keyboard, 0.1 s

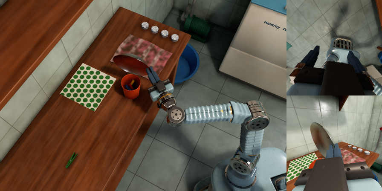R 28 952 595, -45 -10 89, 89 -10 44, 6. L 275 1058 -185, 0 100 0, -29 0 96, 94. Camera 1144, 0 89 45, 100 0 0

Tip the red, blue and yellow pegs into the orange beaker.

R> a1 r1 s1 k1 x5
